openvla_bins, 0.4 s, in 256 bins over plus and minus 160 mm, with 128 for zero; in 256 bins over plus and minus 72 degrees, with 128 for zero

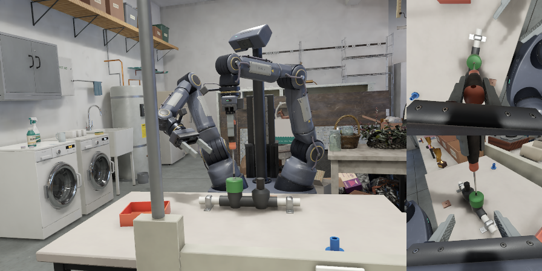R -6 60 1213, 69 55 -48, -63 11 -77, 77. L 95 -11 1109, 5 99 10, 15 -11 98, 32. Base. Camera 373, -5 -99 -10

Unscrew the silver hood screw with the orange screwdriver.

128 128 128 128 128 128 178 128 128 128 128 125 127 55 128 128 128
